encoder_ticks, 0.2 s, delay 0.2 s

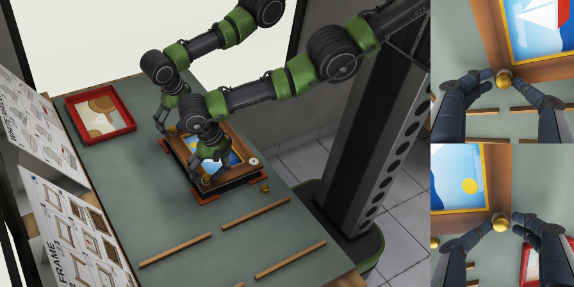R joints -4 34 47 0 -112 0, 618 -183 960, 15 1 -99, 99 6 15, 31, tips 0 -25 146, 12 23 147, -12 24 147. L joints -19 44 28 0 -103 0, 619 35 959, 14 -4 -99, -93 33 -15, 30, tips 0 24 146, 12 -23 147, -12 -23 146. Torso joints 835. Base. Camera 1028 716 1886, -38 -60 -71, -87 49 5
2002,2432,2583,2051,776,2053,31,0,-25,146,12,23,147,-12,24,147,1828,2549,2367,2043,874,2047,30,0,24,146,12,-23,147,-12,-23,146,835,0,0,2048

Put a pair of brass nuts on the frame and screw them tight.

1962,2379,2672,1728,927,1330,31,0,-24,146,12,23,147,-12,23,147,1868,2468,2519,2366,982,2741,30,0,24,146,12,-23,147,-12,-23,146,835,0,0,2048
